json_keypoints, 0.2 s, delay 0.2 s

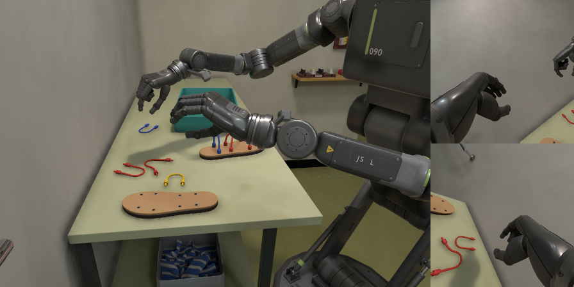R 593 -393 179, 47 -5 -88, 83 35 43, 16, tips 15 25 124, 15 68 125, 6 43 75, -10 40 66, -21 39 60. L 589 -63 242, 60 -63 -49, -37 33 -87, 27, tips 15 -25 125, 21 -68 125, 4 -68 125, -12 -68 122, -28 -71 109. Base. Camera 778 453 454, -40 -81 -42, -90 44 1
{"right": {"points": [536.7, -387.4, 284.7, 578.4, -399.1, 171.3, 608.3, -386.7, 186.7], "thumb": [15.4, 24.7, 124.2], "index": [15.0, 67.6, 125.4], "middle": [6.2, 43.4, 74.8], "ring": [-9.8, 40.2, 66.3], "little": [-21.2, 39.3, 59.9]}, "left": {"points": [516.4, 12.6, 301.4, 580.0, -54.9, 221.6, 597.6, -70.4, 262.8], "thumb": [15.0, -25.4, 124.5], "index": [20.9, -67.8, 125.2], "middle": [4.1, -67.8, 125.3], "ring": [-12.4, -68.3, 121.6], "little": [-27.6, -70.5, 109.2]}, "base": [0.0, 0.0, 0.000]}

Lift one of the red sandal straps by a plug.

{"right": {"points": [568.4, -352.4, 220.7, 601.1, -388.1, 109.5, 629.4, -367.7, 117.0], "thumb": [15.3, 25.0, 124.1], "index": [14.7, 68.1, 125.4], "middle": [5.4, 43.4, 74.3], "ring": [-9.8, 40.2, 65.6], "little": [-21.0, 39.3, 60.2]}, "left": {"points": [516.5, 12.6, 301.4, 580.0, -54.9, 221.6, 597.6, -70.3, 262.7], "thumb": [15.1, -25.4, 124.6], "index": [20.9, -68.2, 125.4], "middle": [4.1, -67.7, 125.4], "ring": [-12.5, -68.7, 121.7], "little": [-27.5, -70.8, 109.1]}}
